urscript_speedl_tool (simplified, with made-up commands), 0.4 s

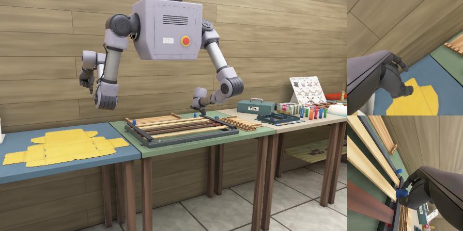R 203 366 1707, 47 81 35, -35 -19 92, 7, tips 15 31 124, 22 61 125, 5 45 63, -12 43 56, -28 40 51. L -494 203 1533, 0 100 0, 46 0 -89, 26, tips 15 -18 124, 23 -75 125, 5 -43 74, -11 -40 66, -27 -38 59. Base. Camera 462, 0 22 98, 100 0 0

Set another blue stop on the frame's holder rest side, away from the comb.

right: speedl(in_tool([0.009, -0.077, -0.024, -0.04, -0.35, -0.20]), a=5)
right: rq_move(255)
right: set_thumb([0.000, 0.000, 0.000])
right: set_index([0.000, 0.000, 0.000])
right: set_middle([0.000, 0.000, 0.000])
right: set_ring([0.000, 0.000, 0.000])
right: set_little([0.000, 0.000, 0.000])
left: speedl(in_tool([0.000, 0.000, 0.000, 0.00, 0.00, 0.00]), a=5)
left: rq_move(186)
left: set_thumb([0.000, 0.000, 0.000])
left: set_index([0.000, 0.000, 0.000])
left: set_middle([0.000, 0.000, 0.000])
left: set_ring([0.000, 0.000, 0.000])
left: set_little([0.000, 0.000, 0.000])
set_base([0.000, 0.000, 0.000])
